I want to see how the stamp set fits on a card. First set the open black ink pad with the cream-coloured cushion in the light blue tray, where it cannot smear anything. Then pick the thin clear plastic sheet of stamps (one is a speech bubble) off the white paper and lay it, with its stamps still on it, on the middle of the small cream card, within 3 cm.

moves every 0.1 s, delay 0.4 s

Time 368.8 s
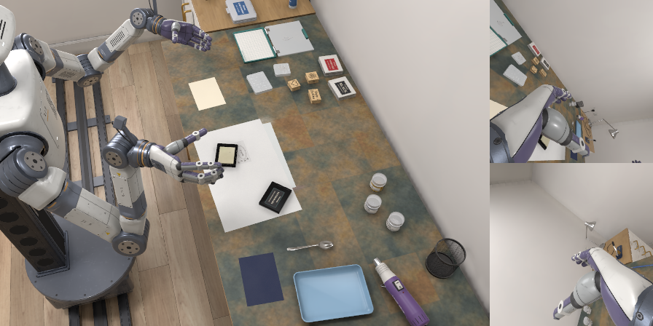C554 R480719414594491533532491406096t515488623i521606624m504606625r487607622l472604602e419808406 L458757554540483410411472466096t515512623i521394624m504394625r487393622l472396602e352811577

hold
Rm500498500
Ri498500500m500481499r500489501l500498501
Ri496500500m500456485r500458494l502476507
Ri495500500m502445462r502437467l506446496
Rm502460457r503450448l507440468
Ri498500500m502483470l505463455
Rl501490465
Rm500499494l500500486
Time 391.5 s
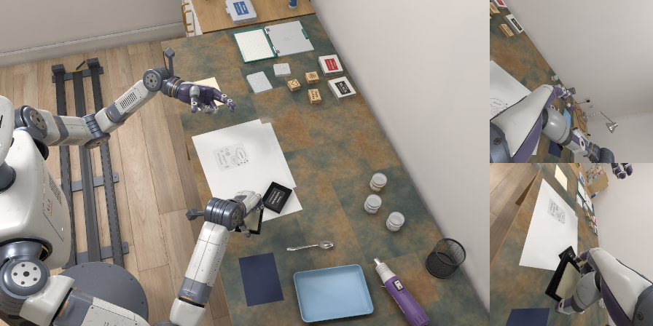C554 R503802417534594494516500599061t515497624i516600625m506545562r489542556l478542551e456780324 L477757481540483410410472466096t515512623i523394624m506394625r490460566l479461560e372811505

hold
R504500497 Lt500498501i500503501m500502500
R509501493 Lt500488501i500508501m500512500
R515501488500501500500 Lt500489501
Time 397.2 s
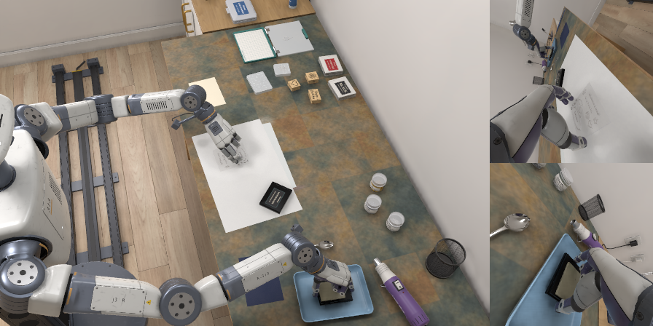C554 R561825371505594466599500514061t515497624i516600625m506545562r489542556l478542551e461775346 L489823494546587515461505592079t515500624i524406625m506406625r490460566l479461560e381796516

R500500500
hold
hold
hold
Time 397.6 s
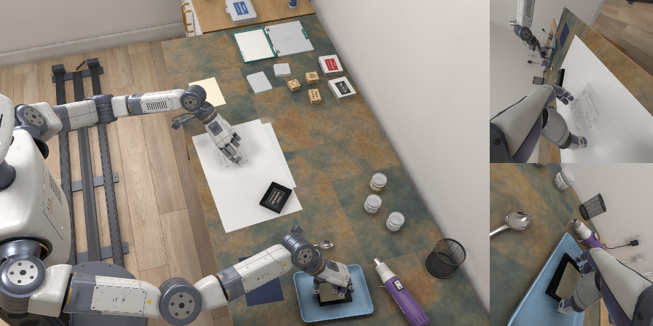C554 R561826371505594466599499514061t515496624i516600625m506545562r489542556l478542551e461775346 L489823494546587515461505592079t515500624i524406625m506406625r490460566l479461560e381796516

hold
hold
Rt501520501r500501500
Rt501510501i500491502
Rt500499500i500501500r500499500
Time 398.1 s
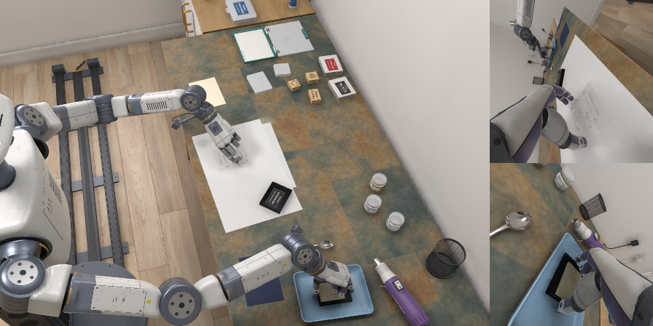C554 R561826371505594466599500514061t515496624i516600625m506545562r490543556l478542551e461775346 L489823494546587515461505592079t515500624i524406625m506406625r490460566l479461560e381796516

Rt500498500i500502500r500499500
Rt500496500i500503499
Rt500492499i500504499m500499503r500499502l500499502
Rt500494499m500498507r500499504l500499503
Ri500503499m500499508l501498506
Rm500499507r500499506l501499504
Rm500500505l500500503
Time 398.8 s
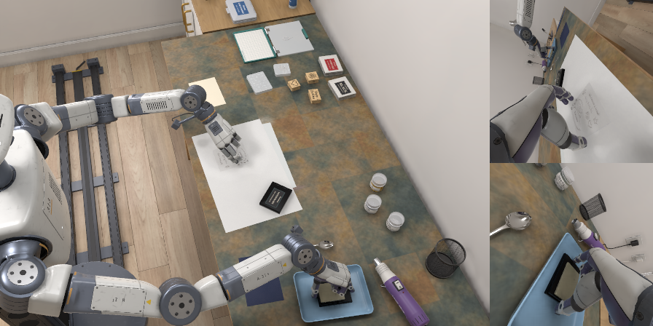C554 R561826371505594466599499514066t515492624i515602625m506545562r490542556l478542551e461775346 L489823494546587515461505592079t515500624i524406625m506406625r490460566l479461560e381796516

Rr500500504l500500502
R499494500r500500502
R499486500r500500502l501500501
R498473500m500500501l501500501
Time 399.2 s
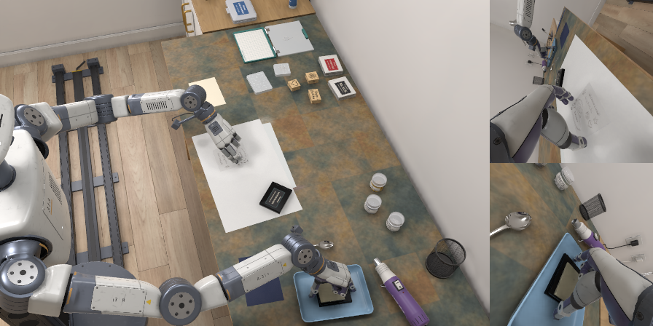C554 R561826371505594466599499514072t515487623i515606623m506543572r490540562l478540556e461775346 L489823494546587515461505592079t515500624i524406625m506406625r490460566l479461560e381796516

R496462500
R488454498
R478453497l500499501
R471457495500500501500
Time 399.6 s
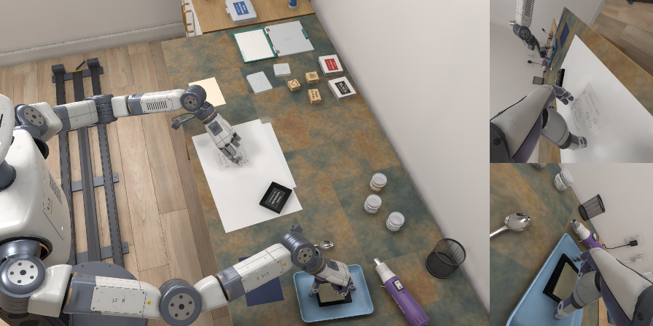C554 R561823371505594466599499514072t515487623i515606624m506543574r490540566l478540558e461774344 L489823494546587515461505592079t515500624i524406625m506406625r490460566l479461560e381796516

R468465495
R471471495
R477477496
R485485498e499496489
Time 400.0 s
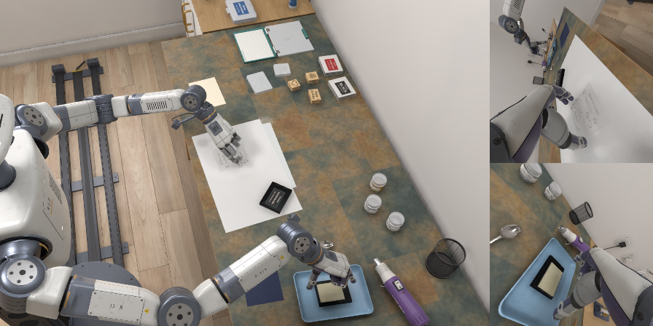C554 R555806370506594466599499514072t515487623i515606624m506543574r490540566l479539559e461773334 L489823494546587514461505592079t515500624i524406625m506406625r490460566l479461560e381796516

R492494499e500496494
R498499500
hold
hold
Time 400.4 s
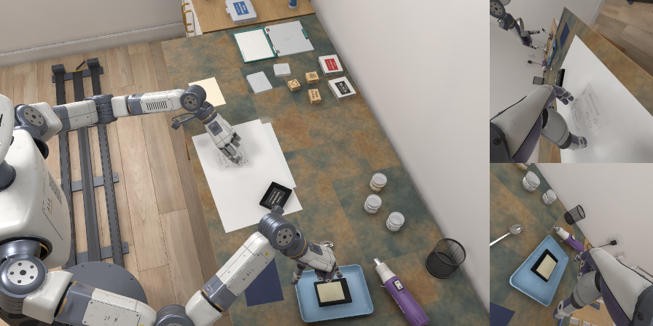C554 R545795369505594466599499514072t515487623i515606624m506543574r490540566l479539560e460772327 L489823494546587514461505592079t515500624i524406625m506406625r490460566l479461560e381796516

hold
L500501498
L499503497
L499504496500499500500
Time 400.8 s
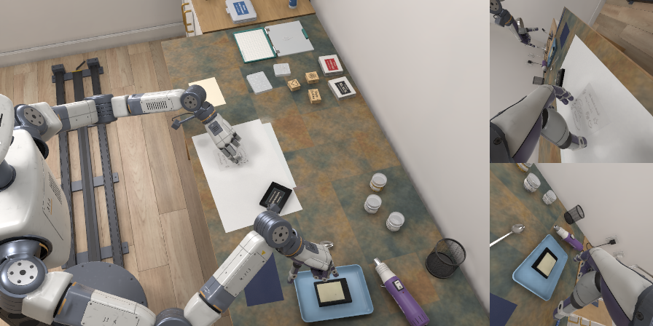C554 R544794368505594466599500514072t515487623i515606624m506543574r490540566l479539560e460772326 L489823494546587515461505592079t515500624i524406625m506406625r490460566l479461560e381796516

L499503496
L499503496
L499504496
L499504498
L500504499
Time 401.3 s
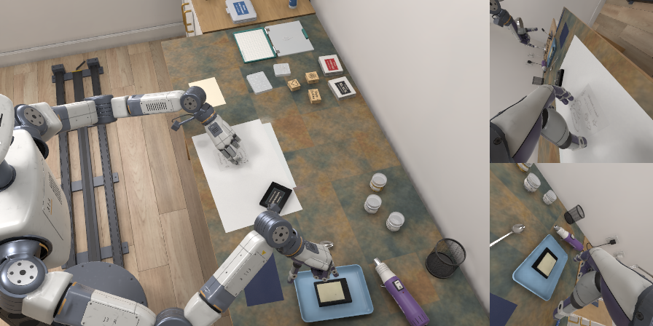C554 R544794368505594466599500514072t515487623i515606624m506543574r490540566l479539560e460772326 L489824493546587515461505592079t515500624i524406625m506406625r490460566l479461560e381797515

hold
hold
hold
hold
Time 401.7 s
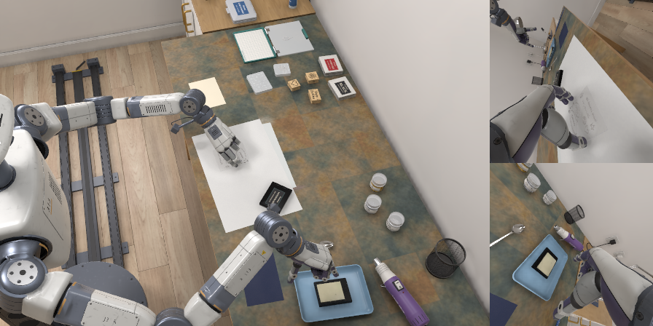C554 R544794368505594466599500514072t515487623i515606624m506543574r490540566l479539560e460772326 L489825491546587515461505592079t515500624i524406625m506406625r490460566l479461560e380798515

hold
L500501501
hold
L500502500
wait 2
L500501500
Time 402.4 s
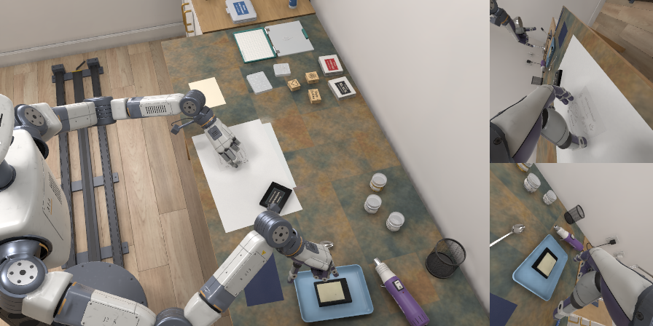C554 R544794368505594466599500514072t515487623i515606624m506543574r490540566l479539560e460772326 L489826492546587515460505592079t515500624i524406625m506406625r490460566l479461560e380798515

hold
L500502500
hold
L500502500
